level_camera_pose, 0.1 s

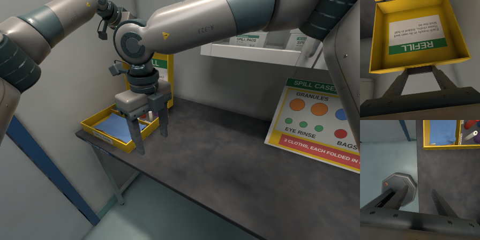R -79 301 308, 0 100 0, 63 0 78, 80. L -177 100 799, 41 53 74, -87 0 49, 80. Base. Head -2 36. Camera 479, 0 59 81, 100 0 0
R480575327500600500563500578080 L456525450541553574413500549080 B500500500 E500500

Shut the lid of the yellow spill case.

R480575327500600500563500577080 L454526447541557571413500550075
